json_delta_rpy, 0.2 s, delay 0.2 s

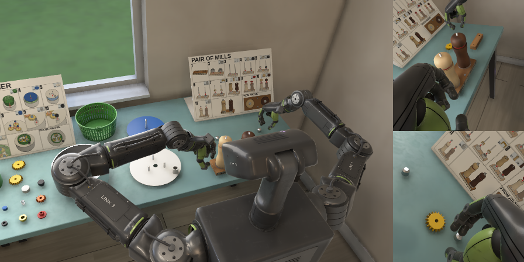R 601 -393 102, -3 6 -100, 93 36 0, 24, tips 16 28 123, 23 67 125, 7 67 124, -10 40 65, -21 39 59. L 370 -26 217, -28 -28 -92, -72 70 0, 13, tips 18 -27 107, 17 -67 108, 6 -44 74, -10 -40 66, -22 -39 59. Base. Camera -336 341 1079, 68 -29 -67, -34 -94 6

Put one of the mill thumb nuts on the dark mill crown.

{"right": {"position": {"x": 17.7, "y": -8.0, "z": -15.3}, "rotation": {"roll": -0.7, "pitch": -0.4, "yaw": -3.4}, "grip": 0.31}, "left": {"position": {"x": 0.0, "y": 0.3, "z": 0.1}}}
